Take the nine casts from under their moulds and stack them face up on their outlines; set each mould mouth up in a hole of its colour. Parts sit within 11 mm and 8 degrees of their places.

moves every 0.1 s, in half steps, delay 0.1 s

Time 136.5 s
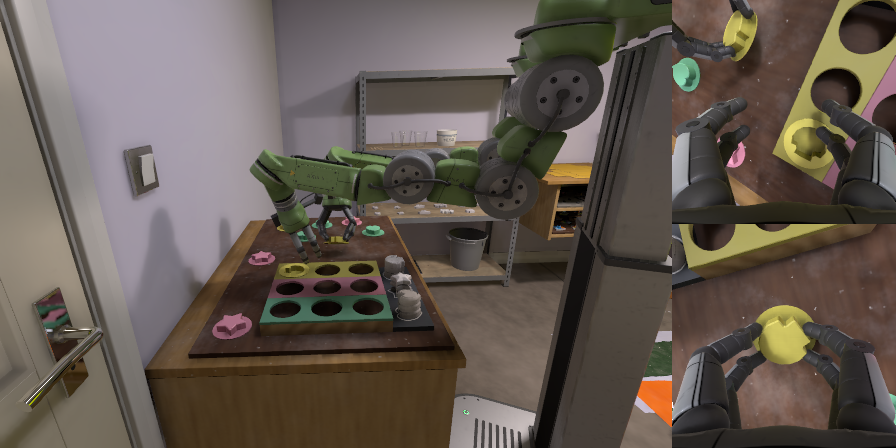C519 R496600497496584446403510522043t519469646i518528646m482530646r482471646e574547509 L477591463526584547537536415083t519549646i518451646m482450646r482549647e537538413

R509468502443530495500 L533478538560512490500
R507462504442530496500 L533474538560512492500
R509458502442530496500 L532472539562510494500
R509454502442528496500 L533470541561508495500
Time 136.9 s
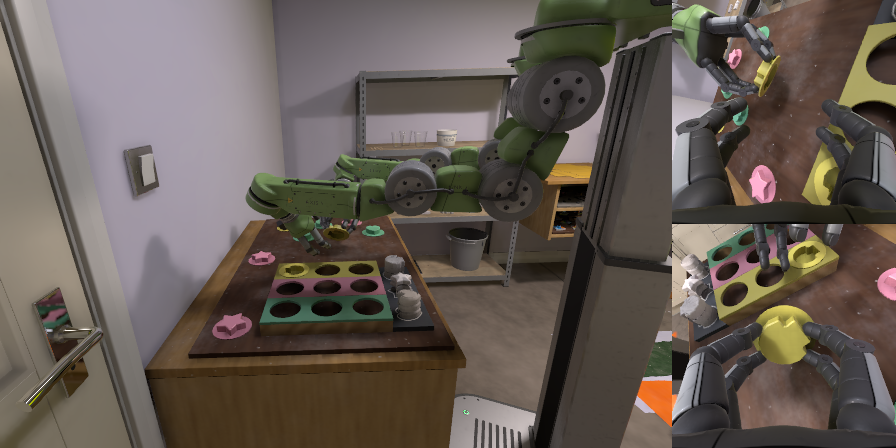C519 R497592497483557419411526537043t519469646i518528646m482530646r482471646e579548516 L484586472537556575534567434083t519549646i518451646m482450646r482549647e537543410

R507452501440524498500 L533468541561504498500
R508450500440522498500 L532468539561502498500
R508454497445520499500 L530472535557500500500
R507458498452518500500 L527474530548498500500
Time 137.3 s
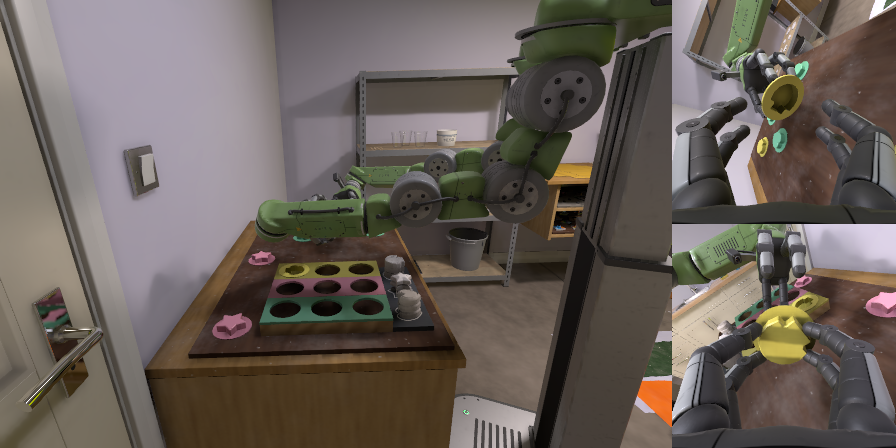C519 R498581497468520407418543538043t519469646i518528646m482530646r482471646e584551517 L490578481540519590533588466083t519549646i518451646m482450646r482549647e540549410

R505468497465512501500 L520480523534498501500
R505482497480506501500 L512488513518500500500
R503492497 L506496505508500500500
hold
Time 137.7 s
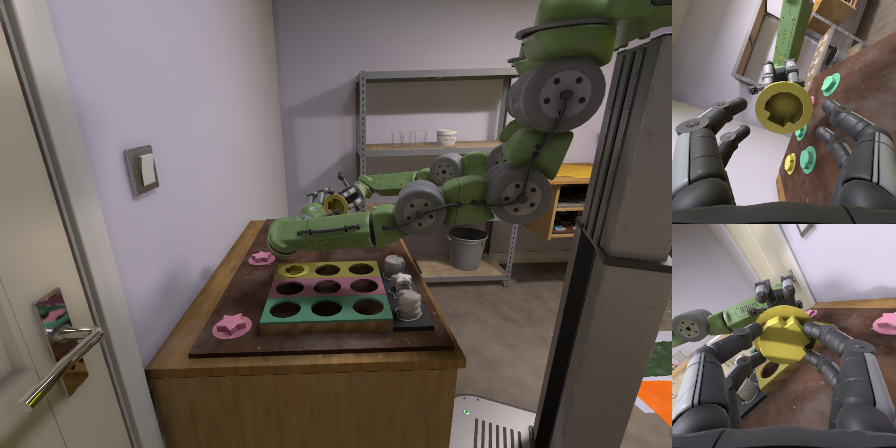C519 R498575497461501408421551534043t519469646i518528646m482530646r482471646e587553517 L494574485539500592533593486083t519549646i518451646m482450646r482549647e542552411

R501498499499500501500
R503500497
hold
hold
